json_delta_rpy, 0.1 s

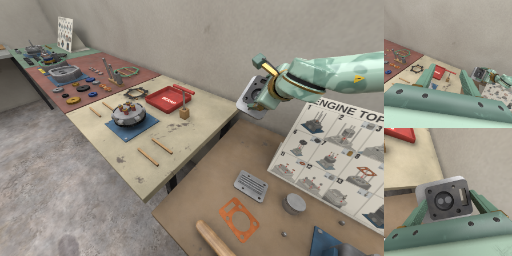R 668 -228 261, 83 -6 -56, 46 -51 73, 100. L 499 238 536, 88 -40 -26, -41 -91 0, 60. Base. Head 0 41. Camera 235 0 493, 74 0 -67, 0 -100 0

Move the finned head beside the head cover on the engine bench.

{"right": {"position": {"x": -2.6, "y": -1.2, "z": -17.2}, "rotation": {"roll": 1.1, "pitch": 4.7, "yaw": 2.7}, "grip": 0.77}}
